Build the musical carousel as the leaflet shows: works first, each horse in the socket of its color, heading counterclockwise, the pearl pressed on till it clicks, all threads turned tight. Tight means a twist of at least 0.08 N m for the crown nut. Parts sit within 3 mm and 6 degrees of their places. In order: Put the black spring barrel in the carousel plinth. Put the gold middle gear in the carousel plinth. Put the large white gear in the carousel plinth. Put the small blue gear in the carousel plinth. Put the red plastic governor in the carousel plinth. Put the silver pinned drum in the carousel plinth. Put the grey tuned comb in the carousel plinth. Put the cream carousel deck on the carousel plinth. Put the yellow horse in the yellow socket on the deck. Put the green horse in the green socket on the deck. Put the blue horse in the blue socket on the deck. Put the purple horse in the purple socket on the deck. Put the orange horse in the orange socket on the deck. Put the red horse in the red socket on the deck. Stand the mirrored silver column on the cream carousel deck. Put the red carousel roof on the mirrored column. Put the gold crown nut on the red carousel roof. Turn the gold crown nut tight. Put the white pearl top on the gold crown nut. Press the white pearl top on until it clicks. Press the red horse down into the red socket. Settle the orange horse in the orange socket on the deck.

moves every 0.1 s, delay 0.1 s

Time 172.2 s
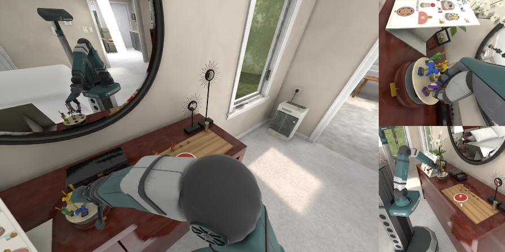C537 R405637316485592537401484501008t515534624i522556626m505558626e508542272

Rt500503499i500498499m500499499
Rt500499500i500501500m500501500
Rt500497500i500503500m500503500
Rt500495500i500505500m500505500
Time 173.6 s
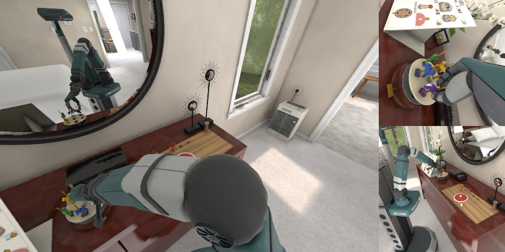C537 R405634316485592537401484501020t515529625i521564626m505565626e510541271

R503477506498502498500
R506484513495506497500
R512506527490512495500
R514527539486517492500
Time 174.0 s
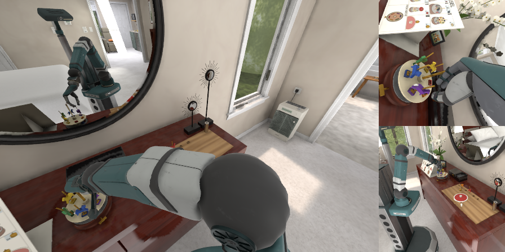C537 R407624319489593535401486505020t515529625i521564626m505565626e514539270

R499536542485518491500
R482535536486515492500
R478526525490510494500
R482515513495505497500
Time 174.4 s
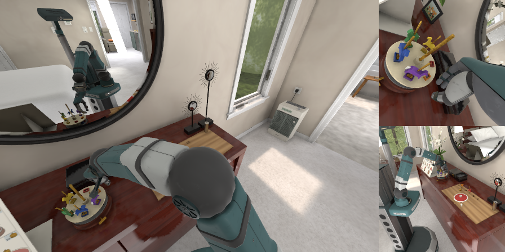C537 R407638334507599514405503531020t515529625i521564626m505565626e501548281

R491505505
hold
hold
hold
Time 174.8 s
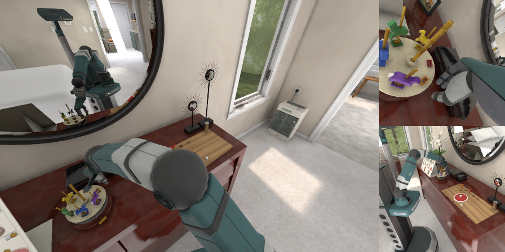C537 R402642337511599509407507535020t515529625i521564626m505565626e495553285

Rt500497500i500503500m500502500
hold
hold
hold
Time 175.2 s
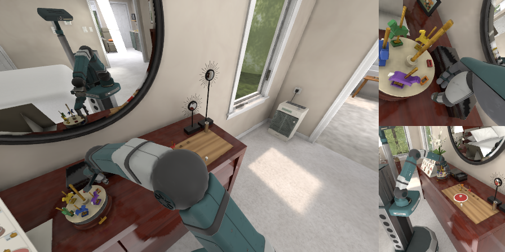C537 R402642337510599509406507535024t515528625i521566626m505566626e495553285

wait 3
R498501496500499500500
R497503492
R497504489500498500500
R498504488500498500500
